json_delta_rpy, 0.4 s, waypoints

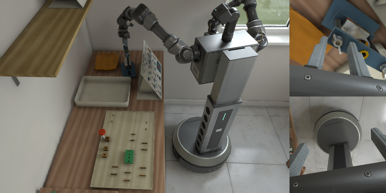R 378 -87 995, 0 0 -100, 0 -100 0, 110. L 528 586 1036, 0 0 -100, -96 -29 0, 36. Base. Camera -1020 764 2063, 67 -14 -73, -23 -97 -2

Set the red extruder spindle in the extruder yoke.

{"right": {"position": {"x": -0.5, "y": -0.4, "z": 0.1}, "rotation": {"roll": 0.0, "pitch": -0.1, "yaw": 0.0}}, "left": {"position": {"x": -59.8, "y": 22.6, "z": 50.7}, "rotation": {"roll": 0.1, "pitch": 0.0, "yaw": 11.8}, "grip": 0.61}, "base": {"forward": -0.1, "left": 0.0, "turn_left": 0.0}}
